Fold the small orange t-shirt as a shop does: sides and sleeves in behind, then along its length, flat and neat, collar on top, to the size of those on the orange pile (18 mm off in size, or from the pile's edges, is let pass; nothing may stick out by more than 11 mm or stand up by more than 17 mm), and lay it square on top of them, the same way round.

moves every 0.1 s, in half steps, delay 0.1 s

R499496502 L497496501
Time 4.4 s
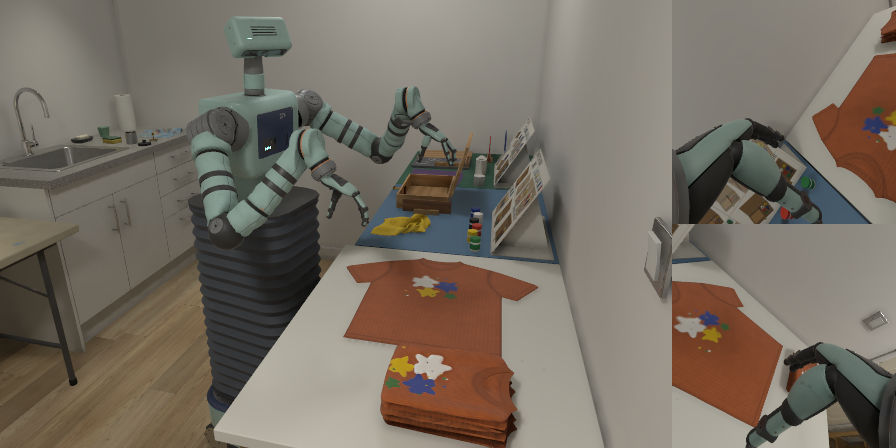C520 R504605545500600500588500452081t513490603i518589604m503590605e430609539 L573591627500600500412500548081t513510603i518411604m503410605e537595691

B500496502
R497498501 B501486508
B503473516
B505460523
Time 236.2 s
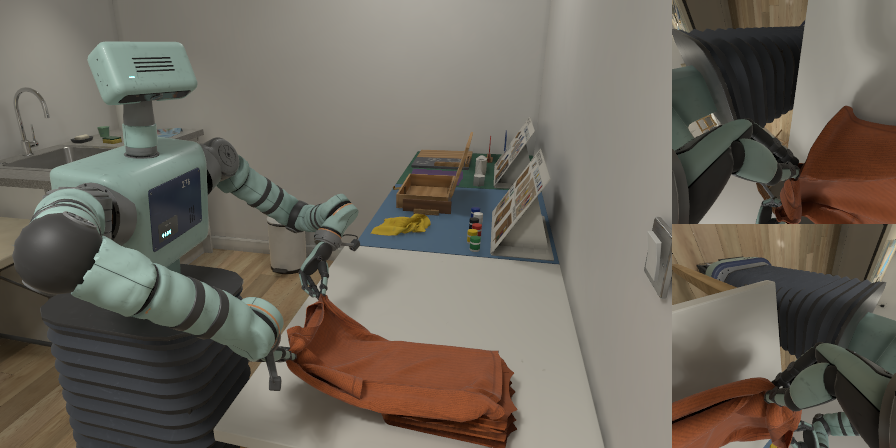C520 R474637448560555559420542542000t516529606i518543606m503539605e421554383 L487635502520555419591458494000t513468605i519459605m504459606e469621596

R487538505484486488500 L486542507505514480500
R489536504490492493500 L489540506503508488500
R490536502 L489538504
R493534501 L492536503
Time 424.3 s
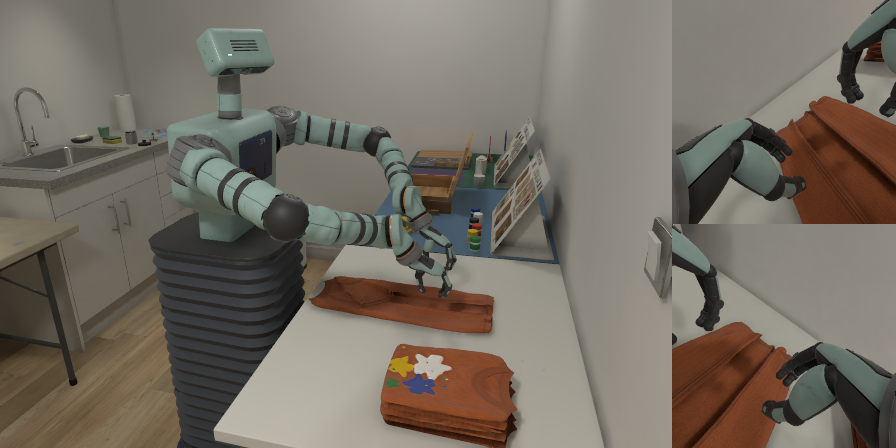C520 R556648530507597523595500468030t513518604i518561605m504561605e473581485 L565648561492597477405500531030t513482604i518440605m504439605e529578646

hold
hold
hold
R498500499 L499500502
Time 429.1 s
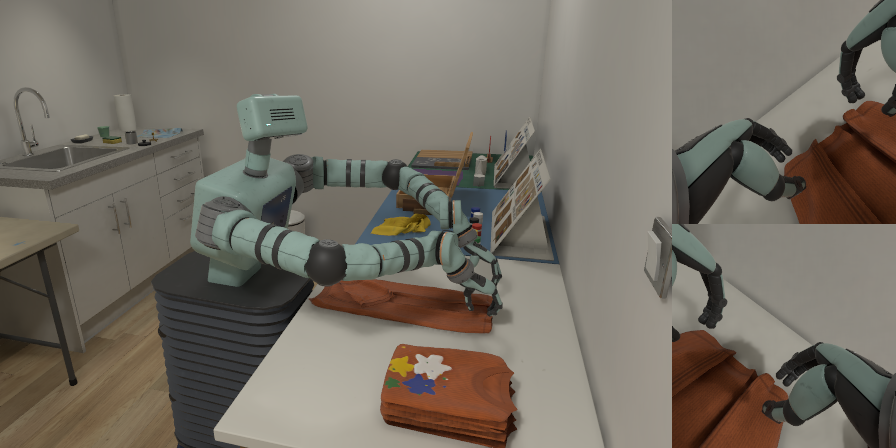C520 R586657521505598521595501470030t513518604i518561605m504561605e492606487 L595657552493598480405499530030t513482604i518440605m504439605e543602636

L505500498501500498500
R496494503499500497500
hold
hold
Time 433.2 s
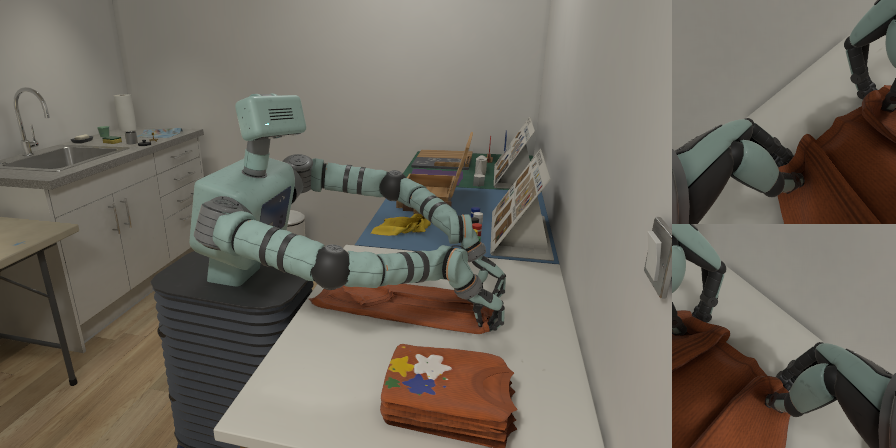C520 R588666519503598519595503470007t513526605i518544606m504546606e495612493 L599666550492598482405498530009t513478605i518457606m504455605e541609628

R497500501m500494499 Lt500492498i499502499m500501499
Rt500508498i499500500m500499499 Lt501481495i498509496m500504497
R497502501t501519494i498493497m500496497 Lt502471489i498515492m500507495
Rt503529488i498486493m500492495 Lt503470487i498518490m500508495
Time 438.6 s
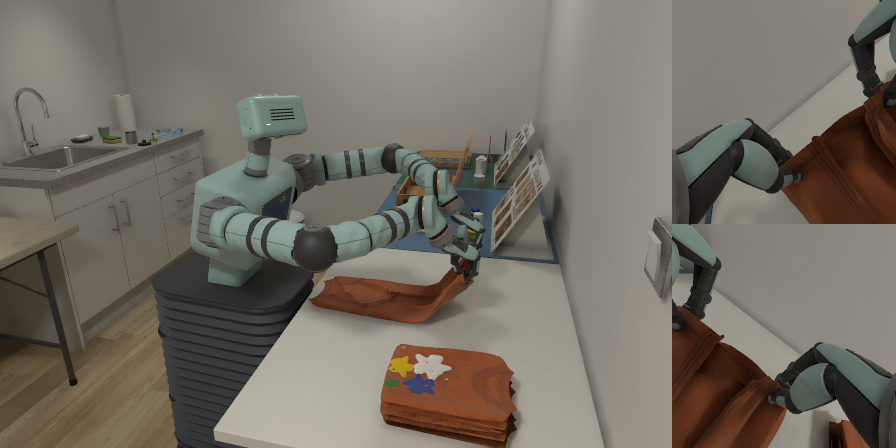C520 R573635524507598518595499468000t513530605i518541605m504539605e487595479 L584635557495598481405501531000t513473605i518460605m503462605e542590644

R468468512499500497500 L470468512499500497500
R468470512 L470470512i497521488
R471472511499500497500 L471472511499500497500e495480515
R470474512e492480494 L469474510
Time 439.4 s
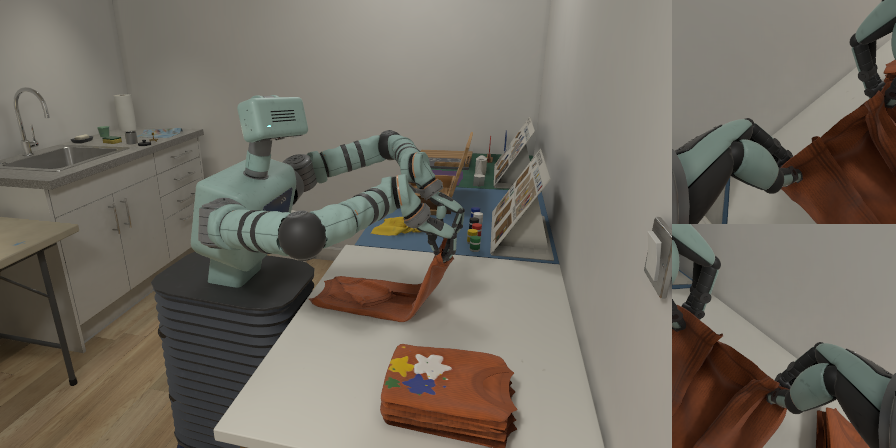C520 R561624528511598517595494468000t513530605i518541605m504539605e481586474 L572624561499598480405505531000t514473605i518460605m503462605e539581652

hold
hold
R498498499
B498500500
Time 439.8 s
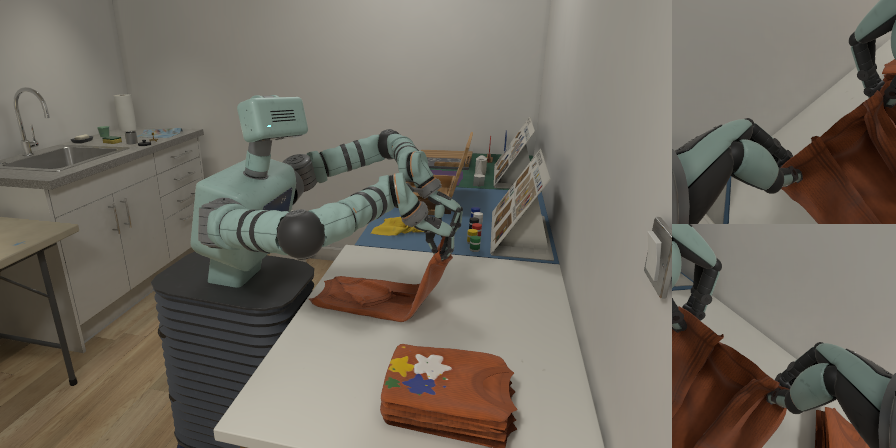C520 R560623529511598517595494468000t513530605i518541605m504539605e481586475 L571623561499598480405505531000t514473605i518460605m503462605e539581652

B489500500
B476500500
B463500499
B453500499
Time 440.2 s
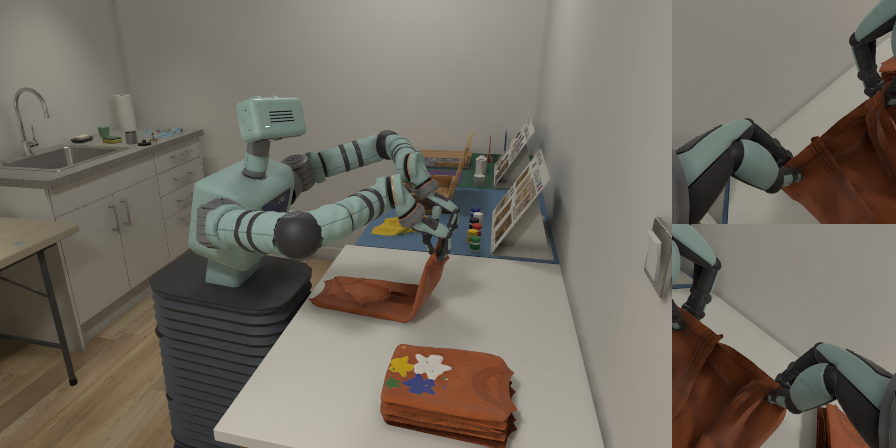C520 R557625530511598517595495468000t513530605i518541605m504539605e476586476 L568625562498598481405504531000t514473605i518460605m503462605e534581654

B445500500
B441500500
B441500499
B444500499
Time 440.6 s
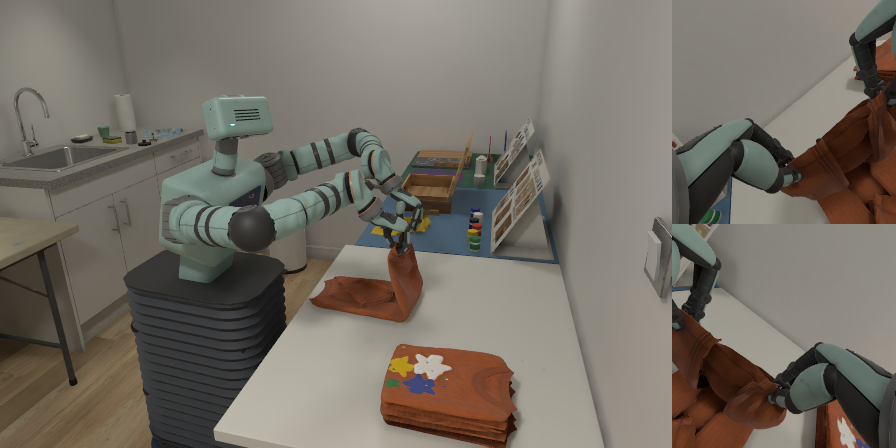C520 R533623538512598517595494468000t513530605i518541605m504539605e453586483 L544623570499598480405505531000t514473605i518460605m503462605e512581661

B450500499
B460500500
B472500500
B486500500
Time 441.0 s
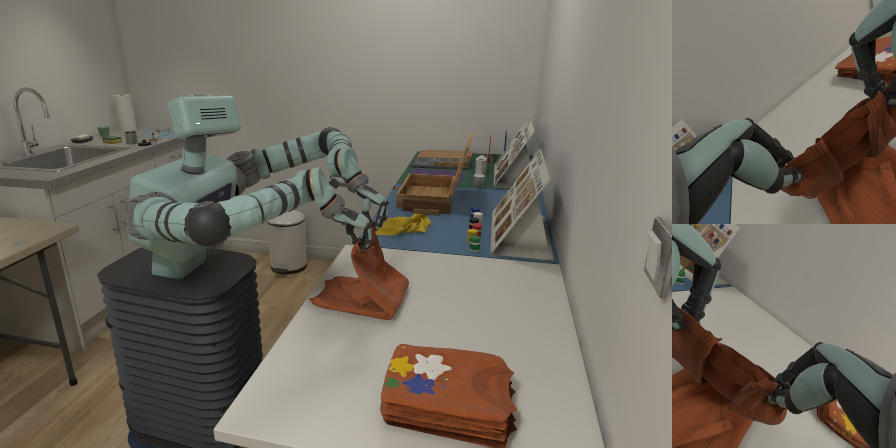C520 R511623545512598517594494468000t513530605i518541605m504539605e433586491 L523623577499598480405506531000t514473605i518460605m503462605e492581668

hold
hold
hold
L489490504498502499500
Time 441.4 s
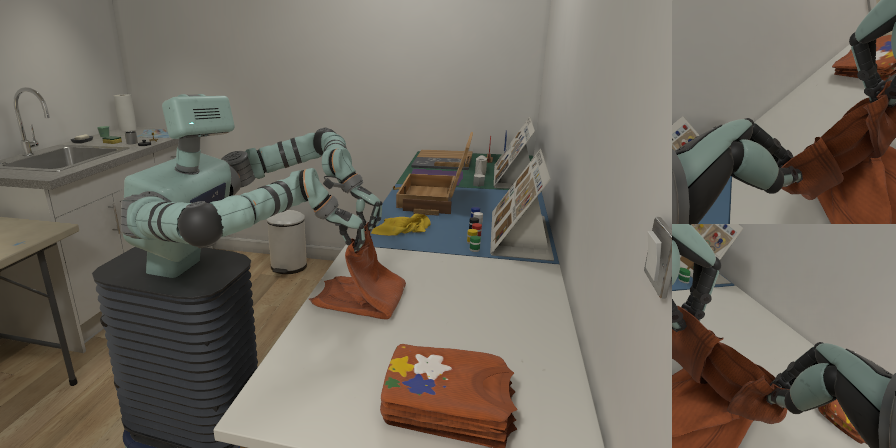C520 R510624545511598517594495468000t513530605i518541605m504539605e429586492 L521624578498598481405505531000t514473605i518460605m503462605e489582668

hold
hold
L500500500
hold
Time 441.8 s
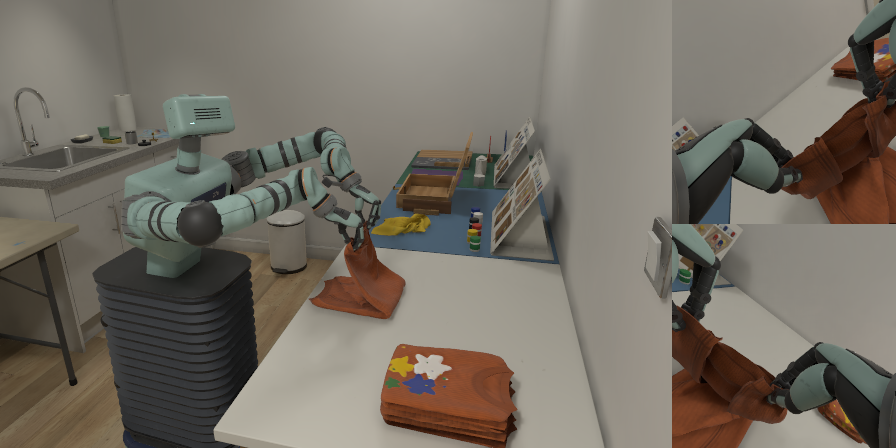C520 R508623546512598517594494468000t513530605i518541605m504539605e429586492 L519623578499598480405506532000t514473605i518460605m503462605e488581669

hold
hold
hold
hold
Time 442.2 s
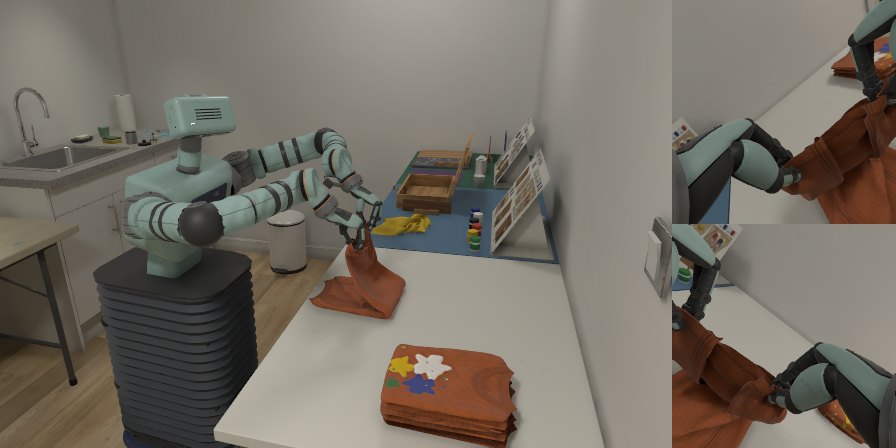C520 R509624546511598517594494468000t513530605i518541605m504539605e429586492 L520624578499598480405505532000t514473605i518460605m503462605e488581669

hold
R484506506498500495500 L484506506498500495500
R471514511495500487500 L471516511495500487500
R465518514494500484500 L465518513494500484500
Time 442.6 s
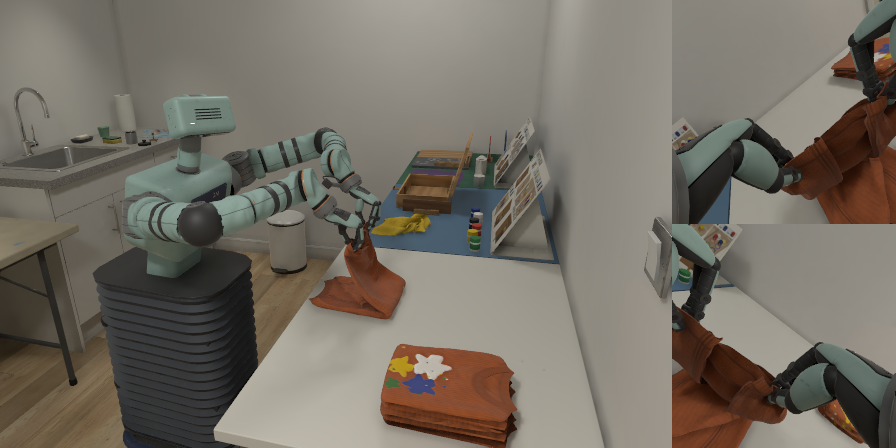C520 R508624546513598516594493468000t513530605i518541605m504539605e429586491 L519624578500598479405507532000t514473605i518460605m503462605e488582670

R465522514494500484500 L465520513494502484500
R465524514494502484500 L465524513495502482500
R465526513492502483500 L465528513495500482500
R465530513492500483500 L465530513495500482500
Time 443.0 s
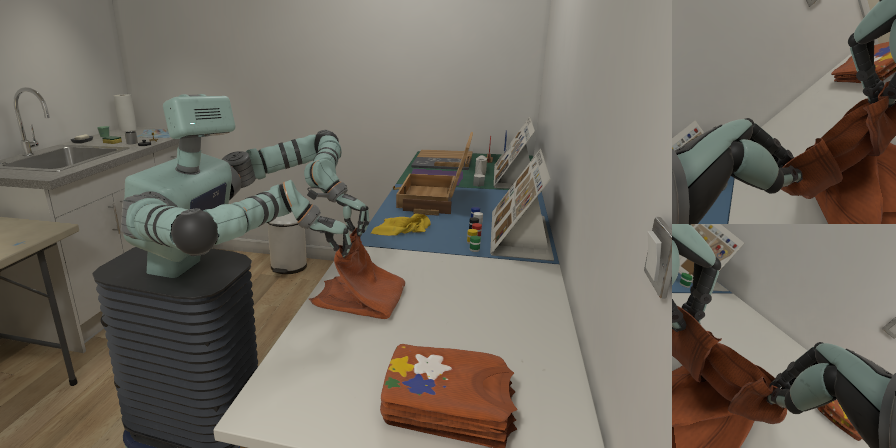C520 R501629549526596512592479468000t513530605i518541605m504539605e426589488 L512629581513596475408521532000t514473605i518460605m503462605e488585674

R467532513493500481500 L465530513493502481500
R467534513493500481500 L468534512493502481500
R467534513493500481500 L471536511494500480500
R471536511493500481500 L469536510494500480500
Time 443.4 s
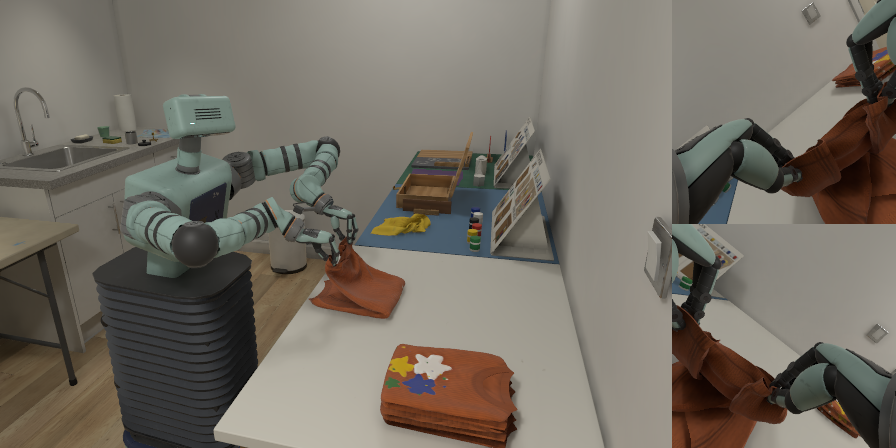C520 R494637551539592506588464469000t513530605i518541605m504539605e426596487 L505637583526592470412535531000t514473605i518460605m503462605e489592676

R473536510493500481500 L472536509493500481500
R474536508493500481500e504546506 L474534508492500483500e503546493
R476534509493500481500e504544506 L477534507492500483500e502544492
R479534508494500484500e501546507 L480534506495500482500e500548491
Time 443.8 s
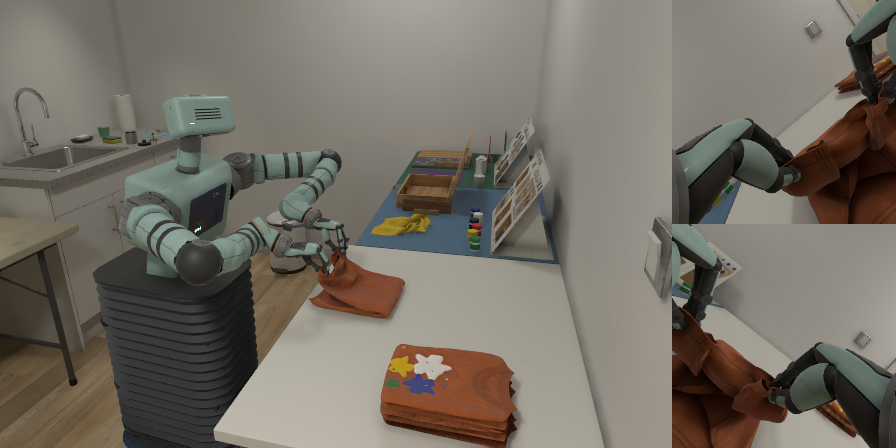C520 R489645553552585502582451471000t513530605i518541605m504539605e427606488 L500645585539585466418549529000t514472605i518459605m503462605e490602675

R481530507495500487500e499544506 L482530505496500485500e497546492
R489518504495500491500e500526504 L489518504495500491500e497528496
hold
L497498501
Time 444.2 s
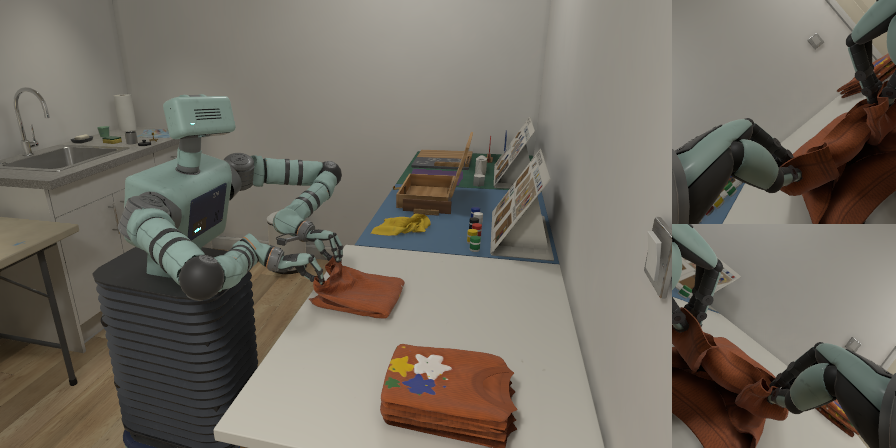C520 R486652554561580499577441473000t513530605i518541605m504539605e427615489 L497651586548579463424559527000t514472605i518459605m503462605e490611673

hold
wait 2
R497496501
R497494501 L497494501
hold
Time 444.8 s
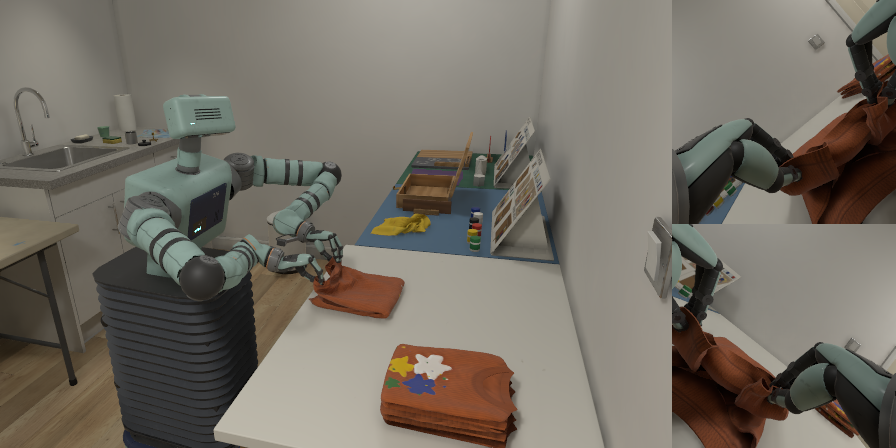C520 R486652554561580499576441473000t513530605i518541605m504539605e427615489 L497652586548579463424559527000t514472605i518459605m503462605e490611673

hold
hold
R497498501501500498500 L497498501
R494504499499500493500 L495504502498500495500
R487510499496500489500 L491510505496500489500
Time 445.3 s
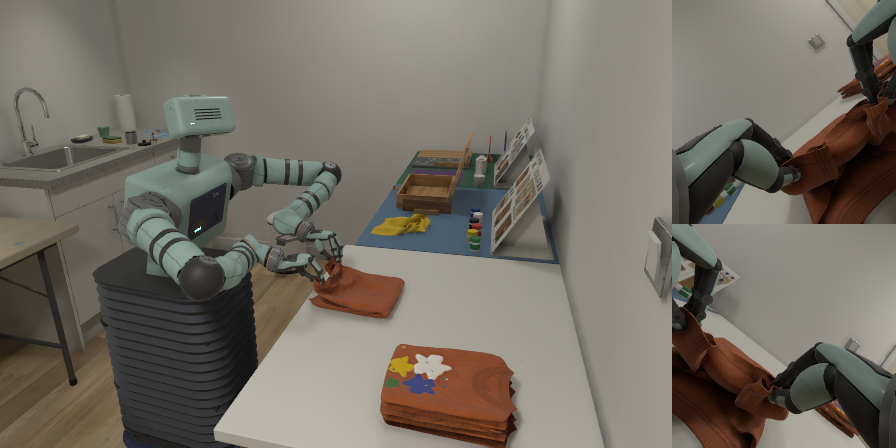C520 R485651554562579499576440473000t513530605i518541605m504539605e427615489 L497651586548579462424559527000t514472605i518459605m503462605e490611673

R487514500495500487500 L491514505495500487500
R486516502495500487500 L491516505496500485500
R488518501496500485500e488540503 L491518505496498485500e490544502
R488518501494500484500e485544504 L491518505494498484500e487548505
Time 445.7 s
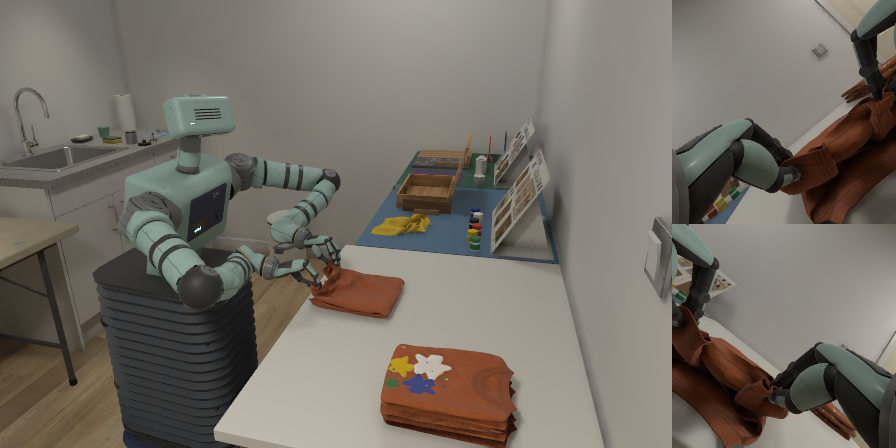C520 R483655554569572496569432476000t513530605i518541605m504539605e425621489 L496655587556572460431568525000t514472605i518459605m503462605e489617673

R488518501494500484500e490534507 L492518503494500484500e487540505
R491516500496500485500 L492516503494500484500e488534503
R493516501495500487500 L493516501495500487500e488532501
R495514502494500489500e493526506 L495514502496500489500e490526502
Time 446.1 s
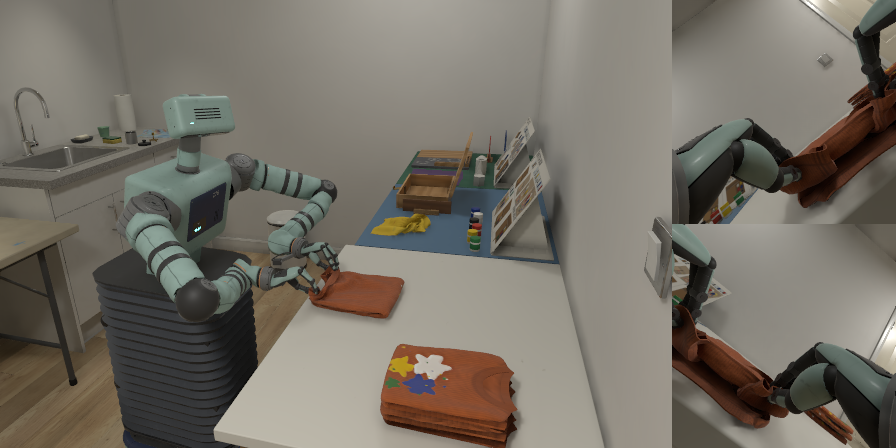C520 R482659554577563494561424478000t513530605i518541605m504539605e422629490 L494659587564564458439576521000t514472605i518459605m503462605e486627674

R497508501 L497508501497500492500e495516502
R497500501
hold
L497496501
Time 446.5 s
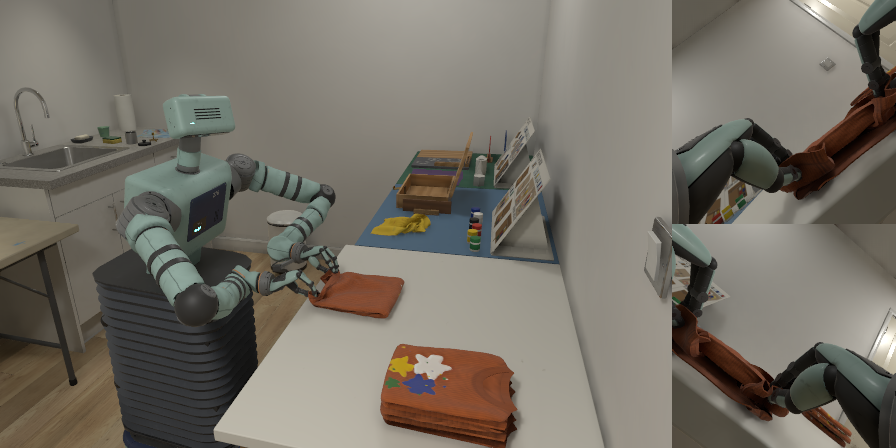C520 R481661554579560493558421480000t513530605i518541605m504539605e421632491 L494661587567560457442579520000t514472605i518459605m503462605e484631674

Rt503530485i497480489 Li497521488m502509494
Rt502523490i498487494m500496497 Lt501477491i498514493m501504497
Rt500508497i500504500m499506499 Lt500491497i500500499m500492500
Rt500497499i499508499m499511500 Lt499502500i500490501m500486500
Rt500494500i499510500m500512500 Lt499504500i500487501m501487500
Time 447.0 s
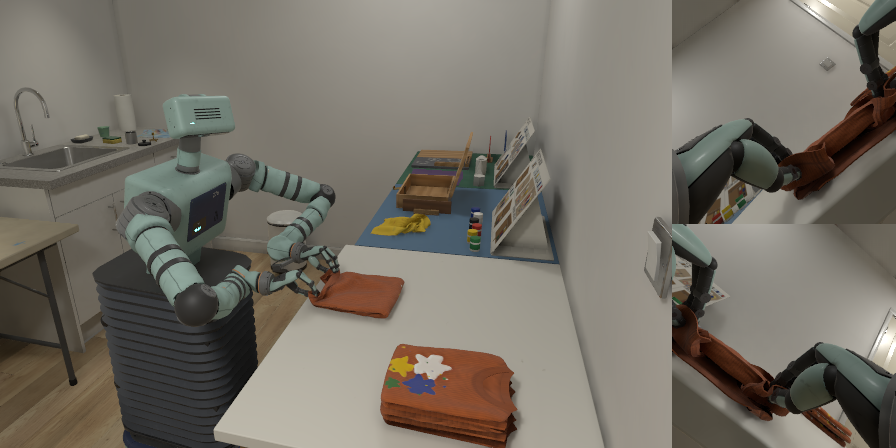C520 R481661554579560493558421480000t513531604i518544606m504543605e421632491 L494661587567560457442579520001t514470604i518456606m503457605e484631674

Rt500493500i499511499m500510500 Lt499506501i499489499m501490500
Ri500507500m500505500 Lt499503500i500495499m501496500
Rt500499500i500502500m500501500 Li500500499m500499500
Li500501500m500501500
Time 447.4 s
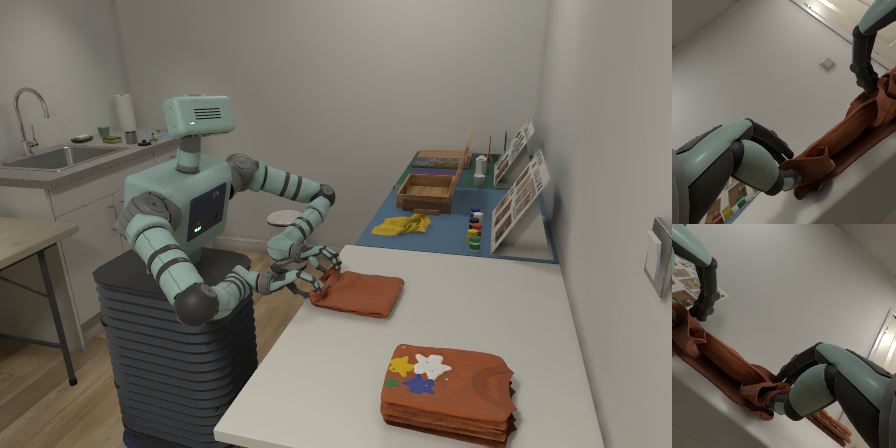C520 R481661554579560493558421480016t513525604i517554605m503553605e421632491 L494661587567560457442579520016t512475604i518446605m504446605e484631674

Rt500505499
Rt501512497i500495499m500497499
Rt501516495i500492497m500495498
Rm500496499
Rt500504499i500498499
Rt500500501i500501500m500500501 Lt501495499i500503499m500502499
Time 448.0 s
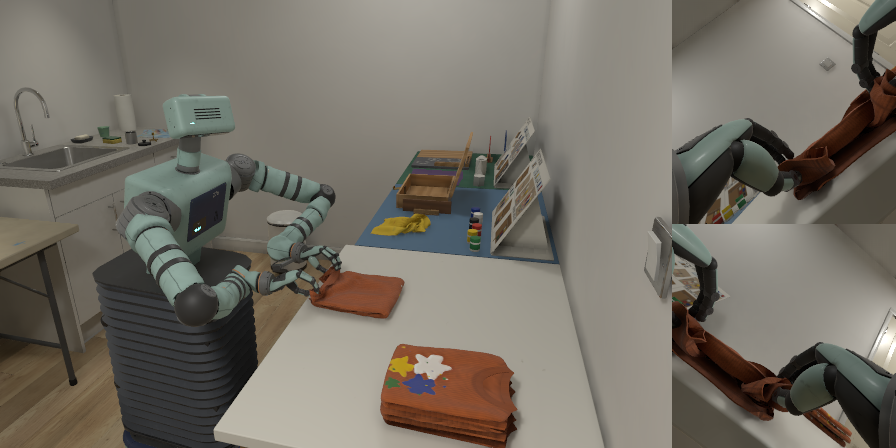C520 R481661554579560493558421480001t513536601i517549603m503550604e421632491 L494661587567560457442579520015t512475604i518447605m504447605e484631674

Rt500498501i500502501 Lt501490498i500506499m500503499
Rt500497501 Lt501489497i500507498m500504499
Rt500497501i500501501
Rt500497501i500501501 Lt500498499i500502499
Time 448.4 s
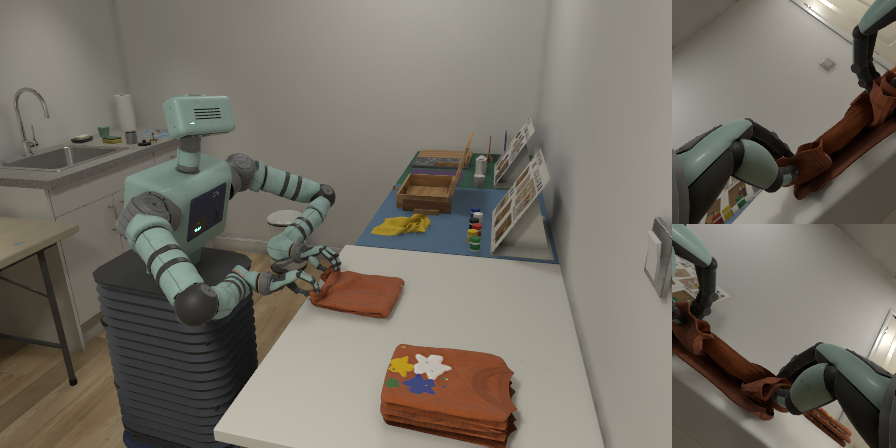C520 R481661554579560493558421480005t513533603i517551604m503550605e421632491 L494661587567560457442579520004t513467603i518451604m504450604e484631674

Rt500497501i500501501 Lt500500501i500501500
Lt500502501i500500501m500499501
R497498501 L496498500i500499501
R492500503 L490500502m500500501
R487502505t500499500 L487502505t500501500
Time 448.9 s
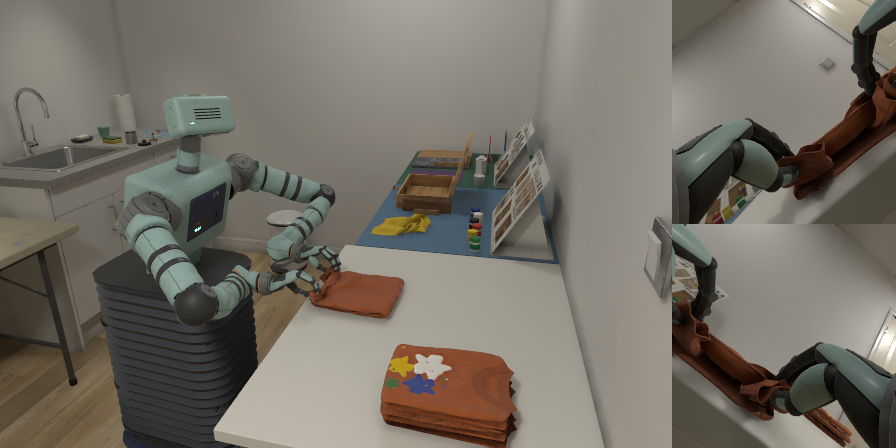C520 R481661554579560493558421480008t513531604i517552605m503550605e421632491 L494661587567560457442579520006t513469604i518450605m504450605e484631674

R484502506i500501500 L486502507
R484500506 L484500506
R484500506m500501500 L482500505t500501501
R484500506 L481500507
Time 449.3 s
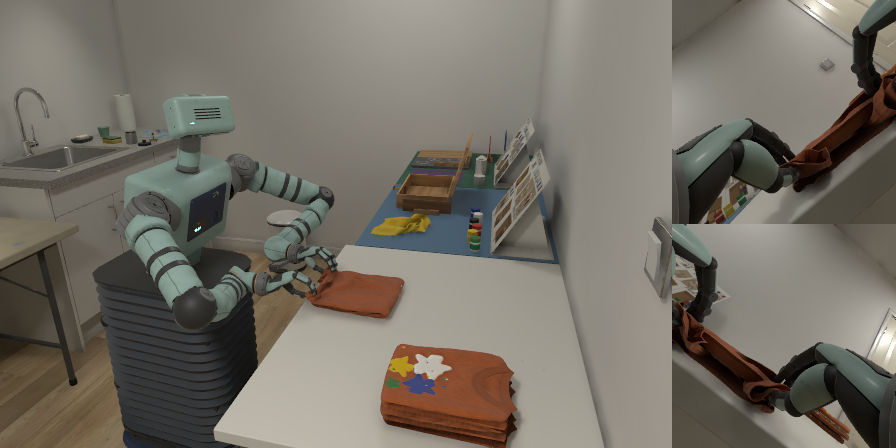C520 R478662555579561493558421480009t513530604i517553605m503550605e420635491 L491662588567560457442579520007t513470604i518450605m504450605e483634675

R482498505502500501500 L483498508501502503500
R482496505501500503500t500499501 L484494506502502505500
R484494506500500504500 L482494505502500505500m500501500
R484494506502500505500 L481494507500500504500e500502500
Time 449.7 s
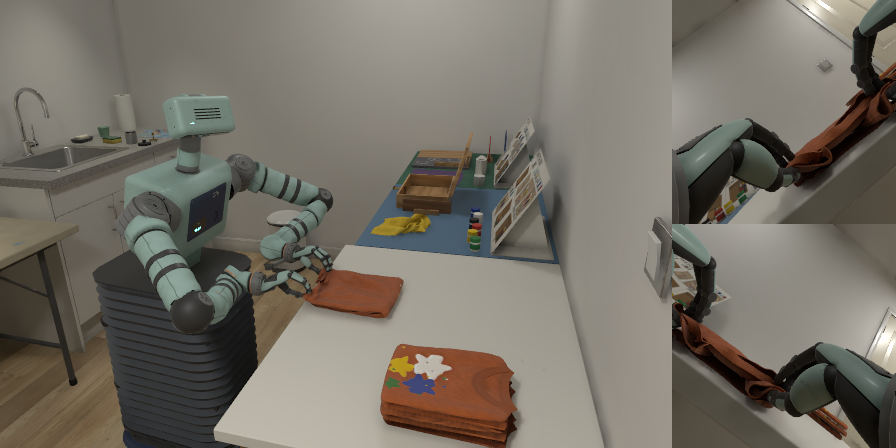C520 R475662556579561493559422479010t513530604i517553605m503551605e418637492 L488662590565562457441578521008t513471605i518450605m504450605e482635676

R484494506503502504500e501502503 L483494508500500504500
R484492506501502503500t500497500m500502500e501502503 L486492507502500505500i500501500
R486492507500500504500e497504501 L487492505
R489494506e498504499 L487492505501500503500t500501500i500499500m500498500
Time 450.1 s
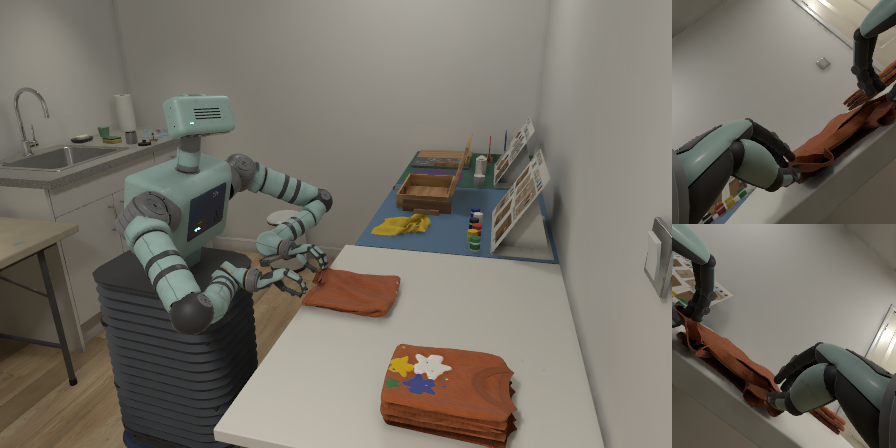C520 R472661557577564493561424478011t513528605i517553605m503552605e418638492 L484661591563565457438575522008t513471605i518450605m504451605e481636676

Lt500503500i500496500m500496500
Rt500499500
hold
hold
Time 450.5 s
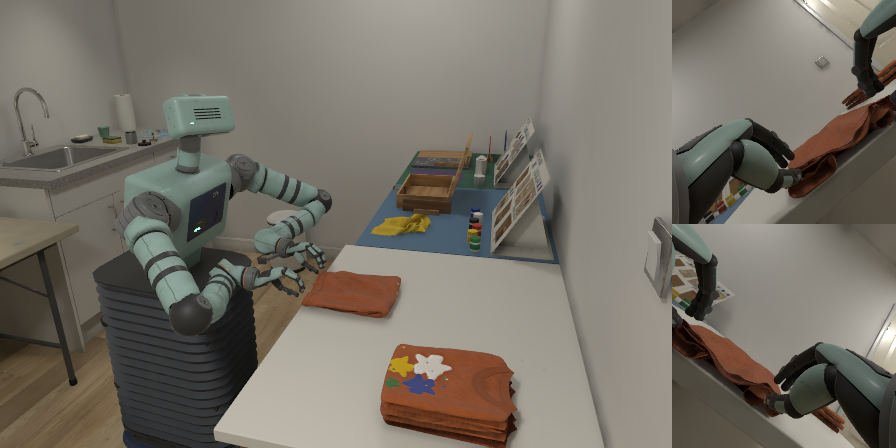C520 R470661558576565493563425478014t513526605i517553605m503553605e417639492 L483661591562566458437574522013t513473605i518448605m504448605e481637677

hold
hold
R500482500503500508500 L498482499503498508500
R501468498507498519500 L501470498506498516500
R500470500507498519500 L501470498506498516500
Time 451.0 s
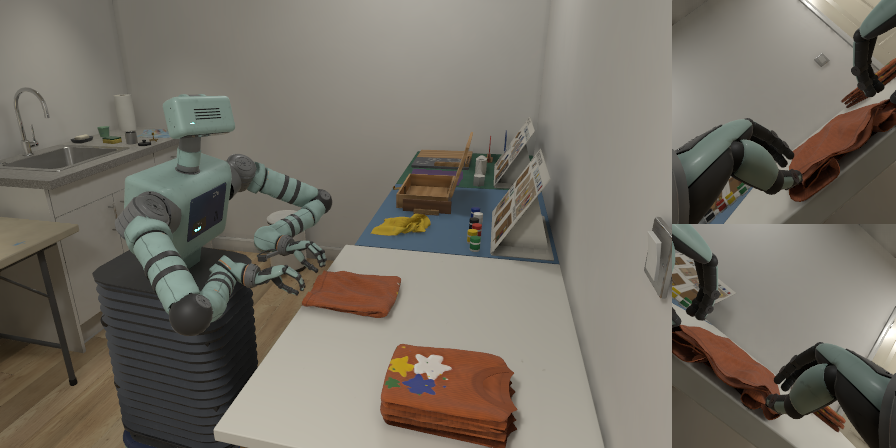C520 R471659557572569495566429477015t513526605i517553605m503553605e417638492 L483658591559569459433571523015t513474605i518447605m504447605e481636677

R498478514508496517500e479526501 L491478491506500516500e481532507
R499480511506496516500e409616528 L493480492504500515500e417616527
R508476493504498515500e378656562 L509478500506498516500e375652521
R515476483505500518500e427606567 L520476505507496519500e403608490
